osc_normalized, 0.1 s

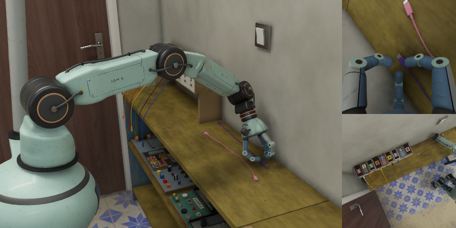R 666 -54 783, 8 -53 -85, -11 84 -53, 27, tips 0 -22 133, 18 11 133, -19 11 133. Base. Camera -122 -1028 1460, 38 85 -37, 90 -42 -5

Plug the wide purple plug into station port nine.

[-0.001, -0.011, -0.021, 0.000, 0.001, -0.007, 0.62, 0.000, 0.000, 0.000, 0.000, 0.000, 0.000, 0.000, 0.000, 0.000, 0.000, 0.000, 0.000]
